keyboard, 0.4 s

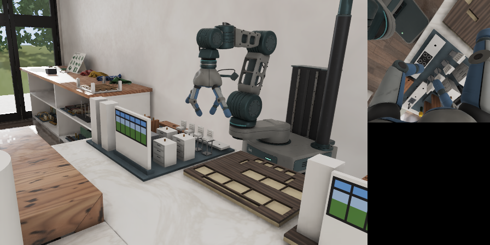R 91 263 1070, 0 100 0, -85 0 -53, 37, tips 0 -28 157, 124 0 138, 0 28 157, -125 0 138. Base. Camera 404, 1 28 96, 100 -3 0

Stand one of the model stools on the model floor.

B 52 4 10.0
